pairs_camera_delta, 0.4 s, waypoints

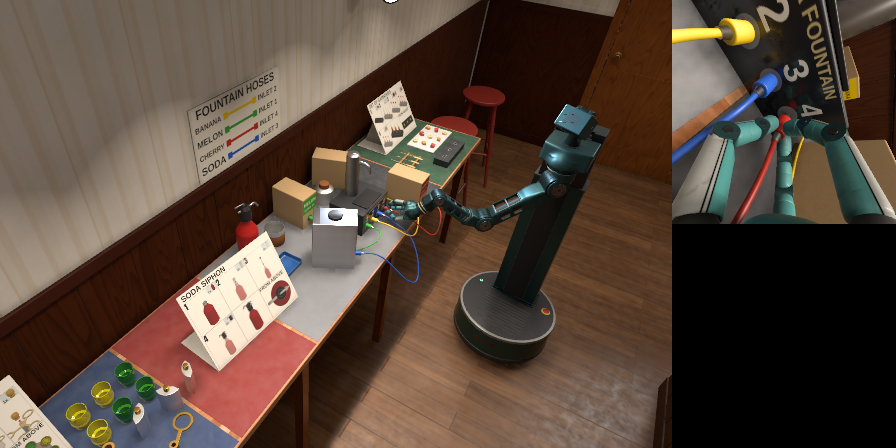R 255 -73 2253, -78 -9 62, 30 -92 24, 10, tips 0 -16 151, 7 4 147, -14 8 151. Base. Camera 2286, 4 -77 -64

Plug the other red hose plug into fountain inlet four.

position x=-8 y=-2 z=+6 rotation rx=-9.9 ry=-4.0 rz=+4.8 grip=+18 thumb thumb_x=+0 thumb_y=+33 thumb_z=-22 index index_x=-28 index_y=-16 index_z=-26 middle middle_x=+38 middle_y=-22 middle_z=-35 | base forward=+0 left=+0 turn_left=+0.0
